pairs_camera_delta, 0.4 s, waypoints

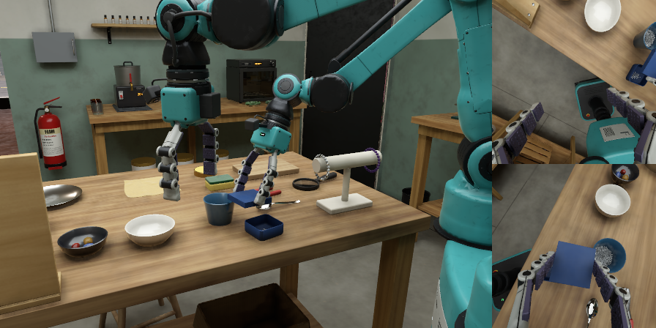R 9 67 878, -36 93 -1, -56 -21 80, 74. L -87 36 618, 0 96 29, 36 -27 89, 116. Camera 1295, 0 -96 -29

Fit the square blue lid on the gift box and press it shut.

R: position x=+47 y=+31 z=+2 rotation rx=-0.1 ry=-0.6 rz=-0.9 grip=-14 | L: position x=+0 y=+0 z=+0 rotation rx=+0.0 ry=+0.0 rz=+0.1
